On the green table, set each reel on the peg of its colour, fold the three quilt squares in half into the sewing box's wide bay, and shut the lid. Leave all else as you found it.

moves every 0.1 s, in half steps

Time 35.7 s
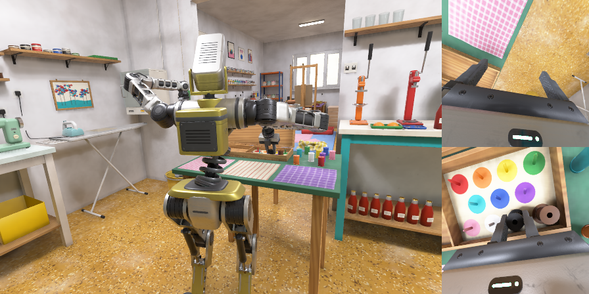C513 R572590583520591537588500452030e608535508 L445540597500600500403500526110e390479550

hold
hold
R500500500500500500510
R500500500500500500508
hold
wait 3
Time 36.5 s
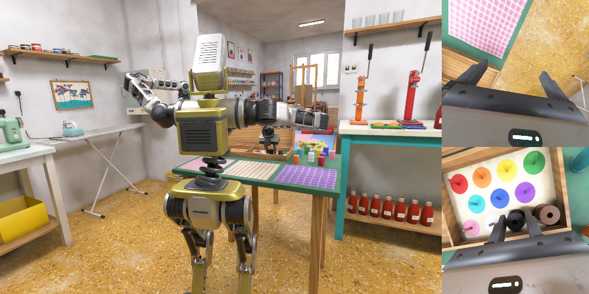C513 R572590583520591537588500452038e608535508 L445540597500600500403500526110e390479550

R500490500
R500476500
R500456500
R503442496
R519448479500504500500
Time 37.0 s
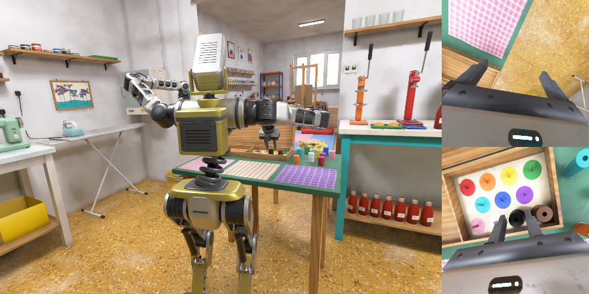C513 R572581583520591537588500452038e609532508 L445540597500600500403500526110e390479550

R534464461500506500503
R547484446500508500500
R553496440500510500500
R556502437498510501500
R555504435498510501503
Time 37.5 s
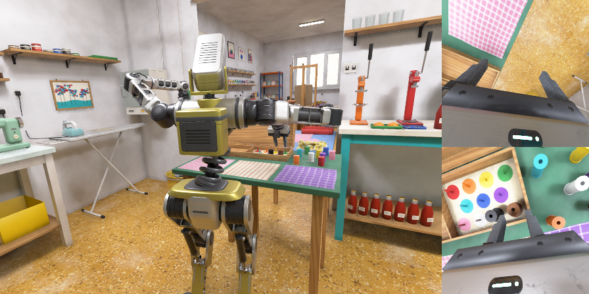C513 R584576568523591535584500446041e615528491 L445540597500600500403500526110e390479550

R555504435500510500500
R554504438500510500500
R550506444500508500500
R540510451500508500500
R525516470
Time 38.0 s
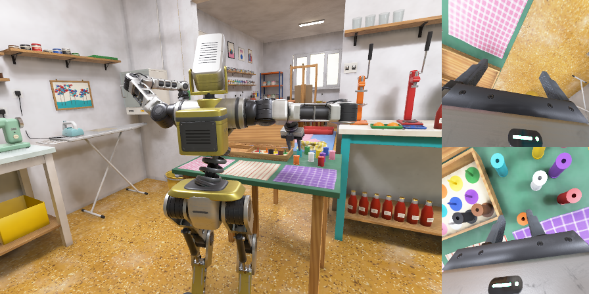C513 R597578554525591534579500439044e616522470 L445540597500600500403500526110e390479550

R512520488
R504514496
hold
hold
R498500501
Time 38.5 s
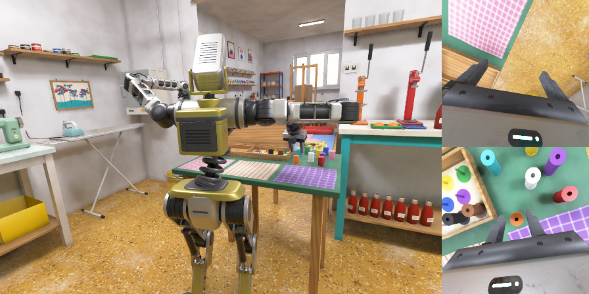C513 R600581551526591533579500438044e616521468 L445540597500600500403500526110e390479550

hold
R501504502
R501508502
R500516500
R500524500
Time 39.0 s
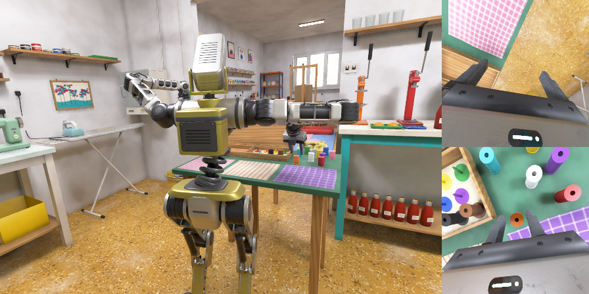C513 R600583551526591533579500438044e616522468 L445540597500600500403500526110e390479550

R500528500499500498500
R500530500
R500530500
R500526500
R498518501
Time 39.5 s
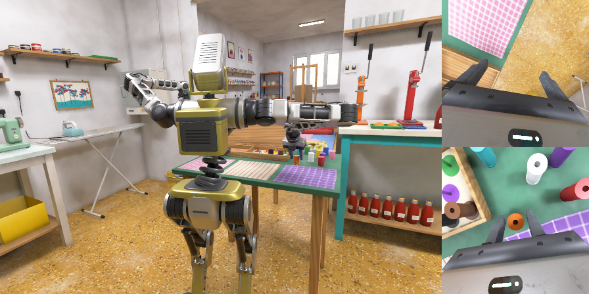C513 R600591551526591533579499438044e616524470 L445539597500600500403500526110e390479550

R500510500
hold
R500502500
R500500500500500500482
R500500500
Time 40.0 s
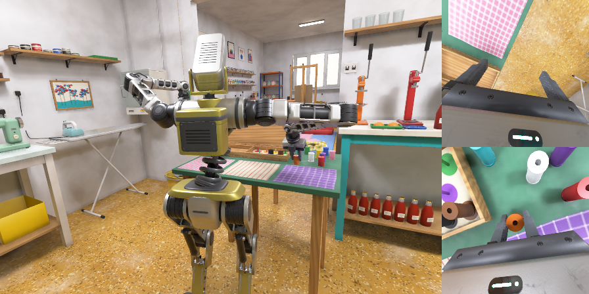C513 R600592551527591533579499438030e616524470 L445540597500600500403500526110e390479550

hold
hold
R500500500500500500495
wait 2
R500490500
R500476500
R500458500
R501442502
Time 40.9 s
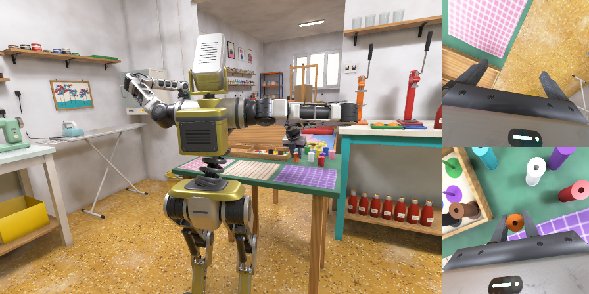C513 R600587551526591533579500438031e616523469 L445540597500600500403500526110e390479550

R497432508
R492432520
R480456541500498500500e503506547
R473482563500496500500e502510572
R469496573500494500500e497516584
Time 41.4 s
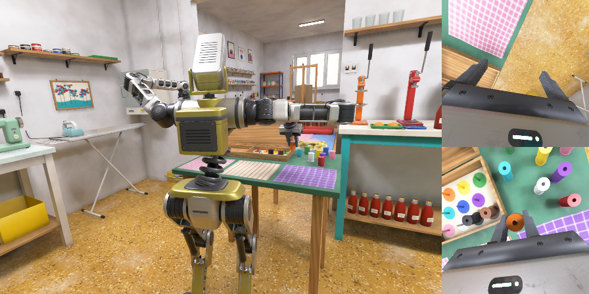C513 R597574557526591533579500439031e617523478 L445539597500600500403500526110e390479550

R468498576500494500500
R468500574500494500500
R468500574500494500500
R468500574503494501500
R468500576503494501500
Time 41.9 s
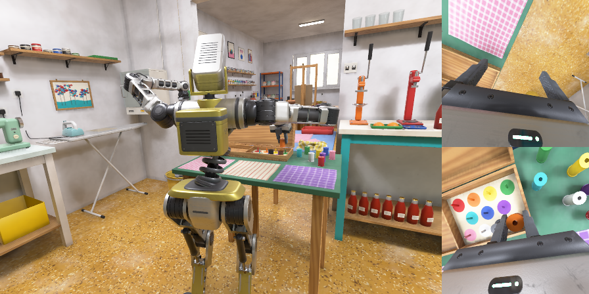C513 R587573580523591534583500444031e613528500 L445539597500600500403500526110e390479550

R470498575502494499500
R469498573500494500500
R467500572500494500500
R468500574502494499500
R468500574502494499500
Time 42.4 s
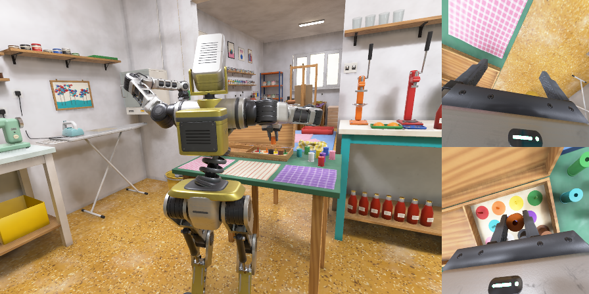C513 R578573600522591536586500449031e603530519 L445539597500600500403500526110e390479550

R469502571502494499500
R474514560503494501500
R480526546
R490528525500498500500
R497524508
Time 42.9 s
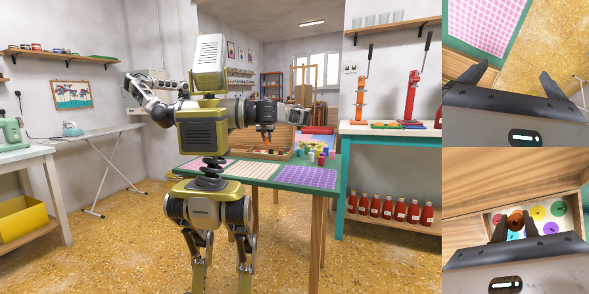C513 R572578615520591537588500452031e593531530 L445540597500600500403500526110e390479550

R500514500
hold
R500500500
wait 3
R500502500
R500506500
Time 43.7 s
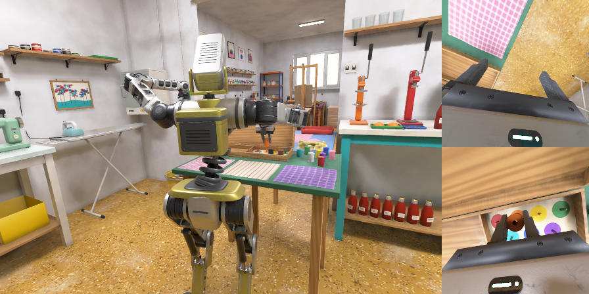C513 R572580615520591537588500452031e593532530 L445540597500600500403500526110e390479550

R498508501
R498508501
R500510500
R499510498
R499510498
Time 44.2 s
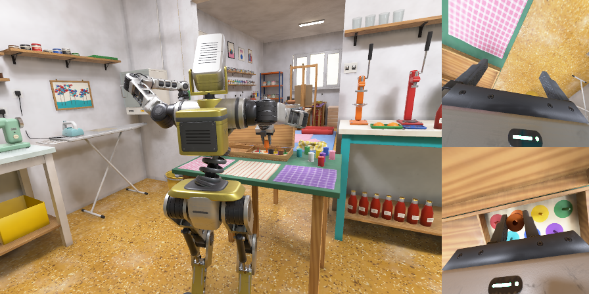C513 R572582615520591537588500452031e593533530 L445540597500600500403500526110e390479550

R500510500
R500510500
R500510500
R500510500
R500510500
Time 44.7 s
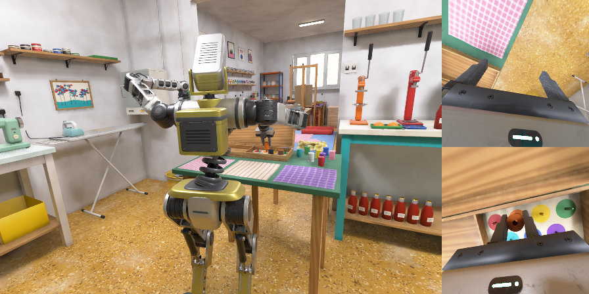C513 R572585615520591537588500452031e593535530 L445540597500600500403500526110e390479550

R500508500
R500508500
R500510500
R500512500
R500510500
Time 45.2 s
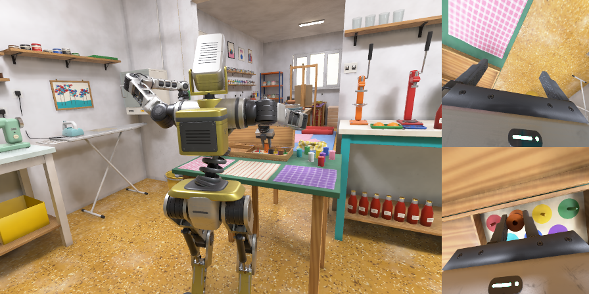C513 R572588615520591537588500452031e592536530 L445540597500600500403500526110e390479550

R500508500
R500508500
R500506500
R500504500
hold
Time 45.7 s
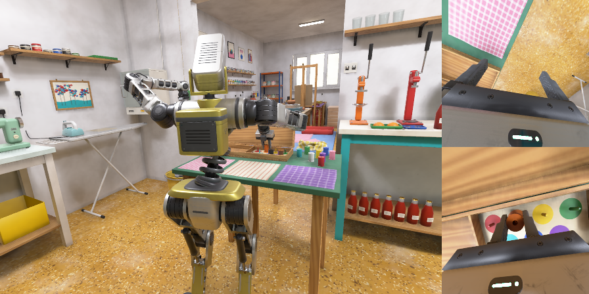C513 R572590615520591537588500452031e592537530 L445540597500600500403500526110e390479550

hold
hold
R500500500500500500510
R500500500500500500507
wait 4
R500488500
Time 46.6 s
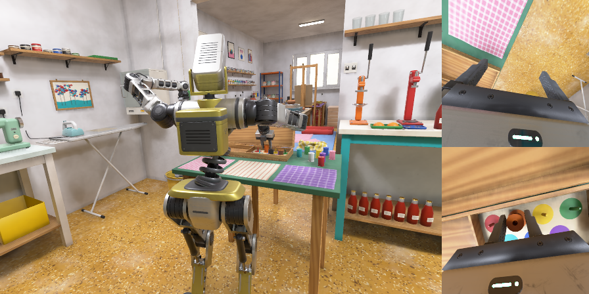C513 R572590615520591537588500452038e592537530 L445540597500600500403500526110e390479550

R500474500
R500452500
R504440496
R519448475500504500500
R536468451500506500503
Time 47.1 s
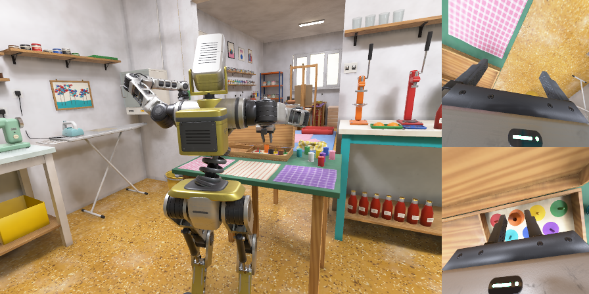C513 R572579614520591537588500452038e595532528 L444540597500600500403500526110e390479550

R548486436500508500500e550486444
R552498429500510500500
R554502429500510500500
R554504429498508501500
R554502429498508501500
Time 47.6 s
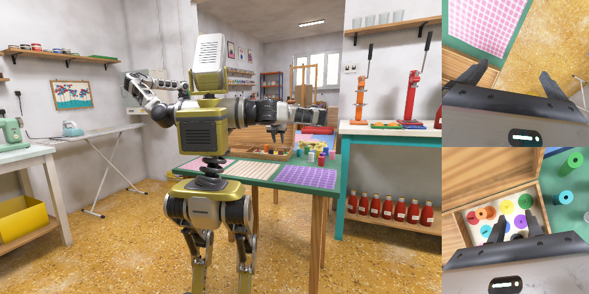C513 R587576594523591536583500445041e608530510 L445540597500600500403500526110e390479551

R554502429500510500500
R554502429500510500500
R553502427498510501503
R551502428500510500500
R552502429500510500500
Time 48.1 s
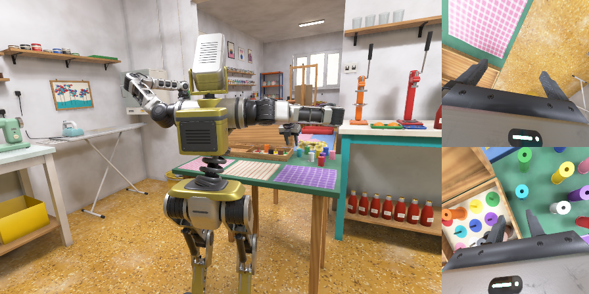C513 R602577574526590533578501437044e615527489 L445540597500600500403500526110e390479551

R554502429500510500500
R554502429498508501500
R554502429498508501500
R554502429500510500500
R553502427500510500500
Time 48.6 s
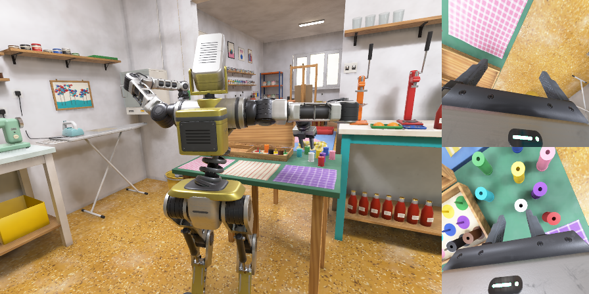C513 R617577554529590531572501430044e616520467 L445540597500600500403500526110e390479550

R551502428500510500503
R548506436500508500500
R540510446500506500500
R525516465
R511520486498502501500
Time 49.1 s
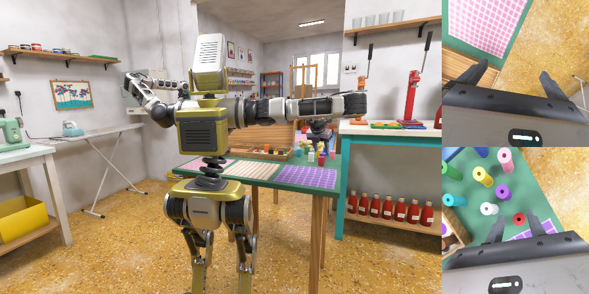C513 R628579539531590529567501426047e612514452 L445539597500600500403500526110e390479551

R503514496
R500506500
hold
hold
R500506500499500498497
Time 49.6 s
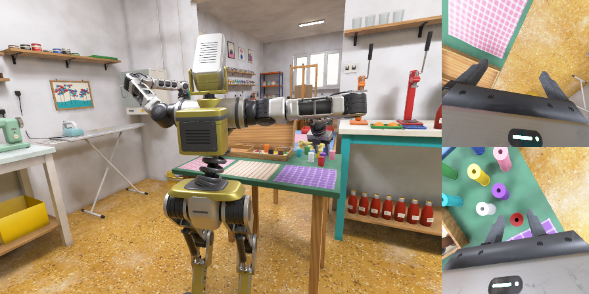C513 R629581538531591528567500426047e613514452 L445540597500600500403500526110e390479550

R500512500
R498522501
R501530502502502499500
R500534500
R500534500500500500500
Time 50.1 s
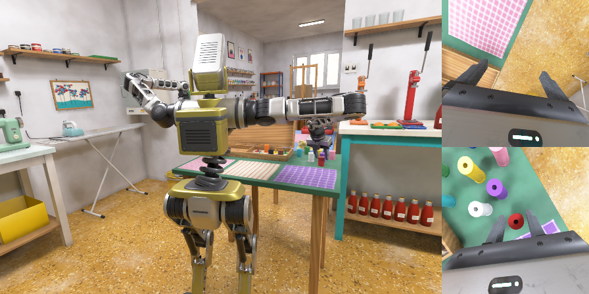C513 R629589538532590528566500425044e613515454 L445539597500600500403500526110e390479550

R500526500
R500516500
R500506500
R500502500
hold
R500500500500500500482
hold
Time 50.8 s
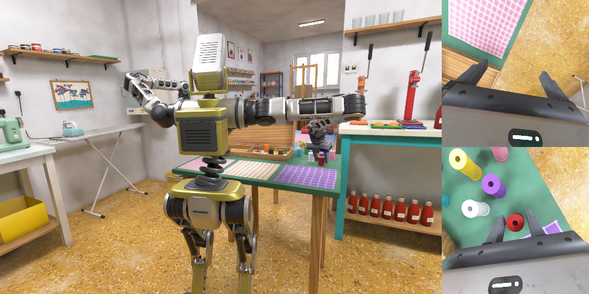C513 R628592538532591528566500425044e614516456 L445540597500600500403500526110e390479550

hold
hold
hold
hold
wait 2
R500488500
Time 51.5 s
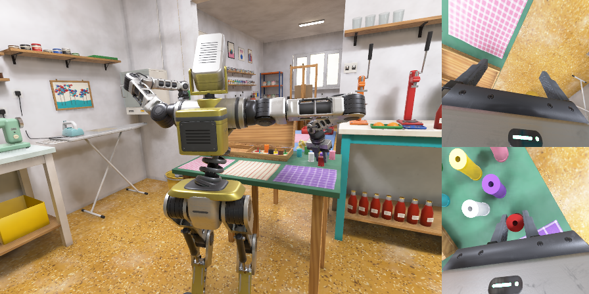C513 R628592538532591528566500425030e614516456 L445540597500600500403500526110e390479550

R500474500
R500454500
R498438501
R490430512
R478434524500498500500
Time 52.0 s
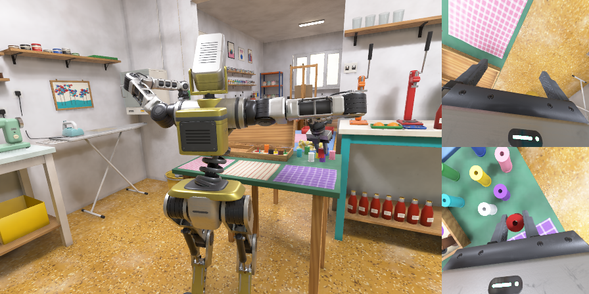C513 R628578539532590528566500425030e613514453 L445539597500600500403500526110e390479550

R462460546500494500500
R450486561500492500500
R443498571500492500500
R442500571500490500500
R443500569500490500500e509524581
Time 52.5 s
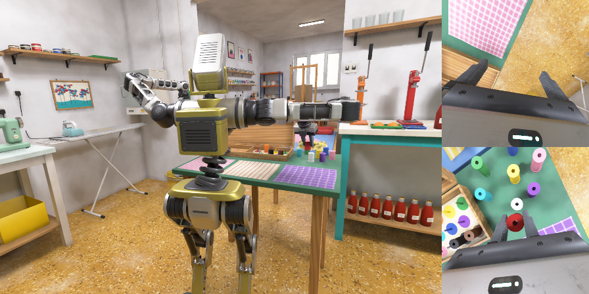C513 R614573555530591530572500430030e616521469 L445540597500600500403500526110e390479550

R443500569500492500500
R443500569500492500500
R443502569500492500500
R443500571502492499500
R443500569502492499500
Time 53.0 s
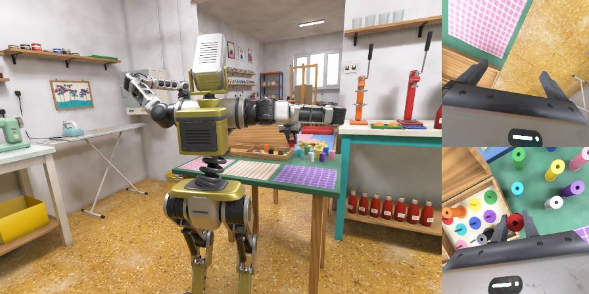C513 R598573574527591532577500436030e615527491 L445539597500600500403500526110e390479550

R443500569500492500500
R443500569500490500500
R443500569500490500500
R443500569500492500500e466502571
R442500567502492499500
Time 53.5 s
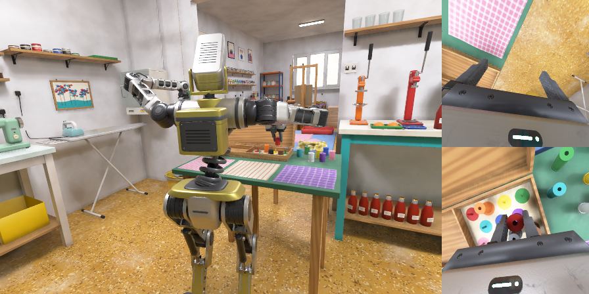C513 R584573591525591534581499442030e607530513 L445539597500600500403500526110e390479550

R443498569503492501500
R443500569501492502500
R443500569500492500500
R442500567502490499500
R443500566502490499500
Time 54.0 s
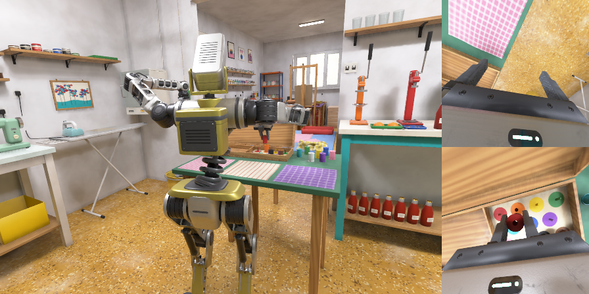C513 R568573610522591536586500448030e593530531 L445540597500600500403500526110e390479550

R452512557500494500500
R462524546500494500500
R481530525
R495526507
R500516500
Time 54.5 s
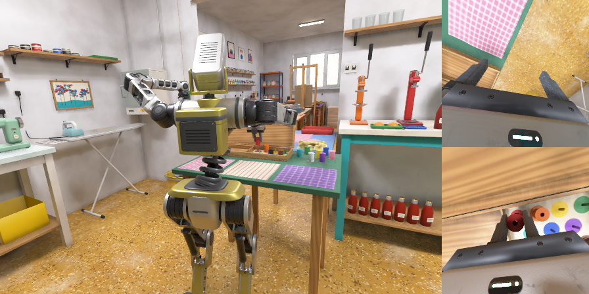C513 R559579622520591537588499453030e583532538 L445540597500600500403500526110e390479550

hold
hold
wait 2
R500502500
R500504500
R500506500501502502500
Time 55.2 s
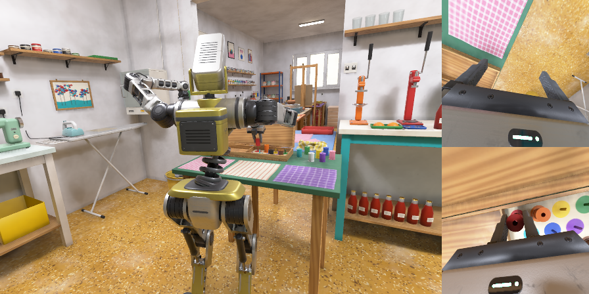C513 R559580622520591537588500453030e583533538 L445540597500600500403500526110e390479551

R500508500
R501510502
R501510502
R498508501
R497508499
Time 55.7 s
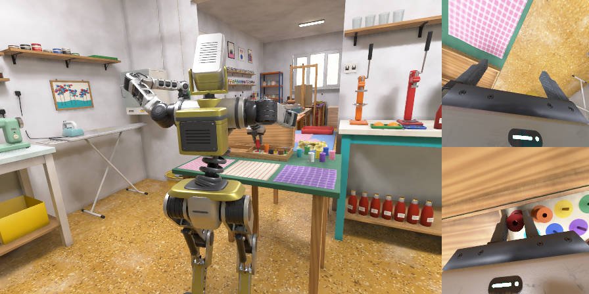C513 R559583622520591537588500452030e582534538 L445540597500600500403500526110e390479551

R500510500
R500510500
R500510500
R500510500
R500510500
